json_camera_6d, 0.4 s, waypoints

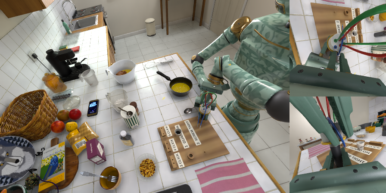R 318 112 718, -37 74 -56, -92 -19 35, 23. L 311 30 704, -22 85 48, -97 -25 -1, 12. Base. Camera 736, -16 -64 -75
{"right": {"position": [0.318, 0.112, 0.718], "rotation": [-0.156, -0.641, -0.752, -0.915, -0.193, 0.354], "gripper": 0.023}, "left": {"position": [0.311, 0.030, 0.704], "rotation": [-0.111, 0.463, -0.879, -0.968, -0.250, -0.009], "gripper": 0.012}, "base": [0.000, 0.000, 0.000]}

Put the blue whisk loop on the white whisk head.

{"right": {"position": [0.318, 0.112, 0.718], "rotation": [-0.157, -0.640, -0.752, -0.915, -0.192, 0.355], "gripper": 0.000}, "left": {"position": [0.312, 0.030, 0.704], "rotation": [-0.108, 0.465, -0.879, -0.967, -0.254, -0.015], "gripper": 0.003}, "base": [0.000, 0.000, 0.000]}
